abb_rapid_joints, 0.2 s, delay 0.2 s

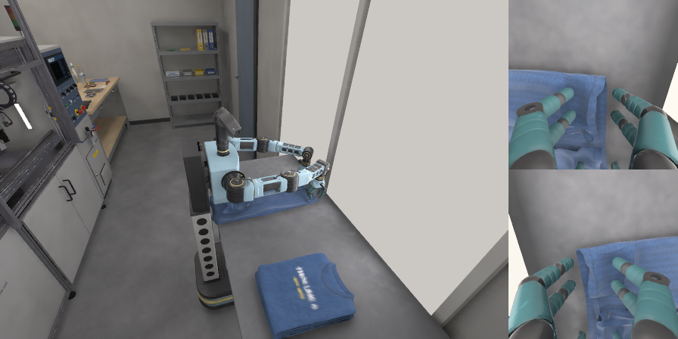R joints 87 0 -101 33 99 -85 -148, 606 -75 848, -5 -1 -100, -100 0 5, 52, tips 18 -34 131, 19 34 131, -19 34 131, -19 -34 131. L joints 81 8 -83 45 -99 90 37, 595 88 848, -5 0 -100, 100 0 -5, 52, tips 18 34 132, 19 -35 131, -19 -34 131, -19 34 131. Torso joints 638. Base. Camera -76 -1068 1810, 23 80 -56, 96 -27 1
T_ROB_R: MoveAbsJ [87.4,0.3,-100.6,32.7,98.7,-84.6,-148.1], vmax, fine, tool0;
T_ROB_R: g_MoveTo 52.2;
T_ROB_R: Set_thumb [18.4,-34.4,131.2];
T_ROB_R: Set_index [18.6,34.0,131.0];
T_ROB_R: Set_middle [-18.6,34.3,130.7];
T_ROB_R: Set_ring [-18.6,-34.5,130.8];
T_ROB_L: MoveAbsJ [81.0,7.8,-82.6,44.6,-98.9,90.2,36.5], vmax, fine, tool0;
T_ROB_L: g_MoveTo 52.4;
T_ROB_L: Set_thumb [18.2,34.1,131.6];
T_ROB_L: Set_index [18.6,-34.5,131.1];
T_ROB_L: Set_middle [-18.6,-34.1,131.4];
T_ROB_L: Set_ring [-18.6,34.5,131.1];
Set_torso [637.8];
Set_base [0.0,0.0,0.0];

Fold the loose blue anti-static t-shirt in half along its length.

T_ROB_R: MoveAbsJ [86.5,-0.4,-100.3,31.0,98.9,-84.9,-149.1], vmax, fine, tool0;
T_ROB_R: g_MoveTo 52.1;
T_ROB_R: Set_thumb [18.4,-35.1,130.8];
T_ROB_R: Set_index [18.6,34.4,131.0];
T_ROB_R: Set_middle [-18.6,33.9,130.7];
T_ROB_R: Set_ring [-18.6,-34.8,130.9];
T_ROB_L: MoveAbsJ [80.4,7.8,-82.8,44.5,-98.9,90.1,36.5], vmax, fine, tool0;
T_ROB_L: g_MoveTo 52.3;
T_ROB_L: Set_thumb [18.3,34.6,131.6];
T_ROB_L: Set_index [18.6,-35.0,131.2];
T_ROB_L: Set_middle [-18.6,-34.4,131.2];
T_ROB_L: Set_ring [-18.6,34.7,131.1];
Set_base [0.1,0.0,0.0];
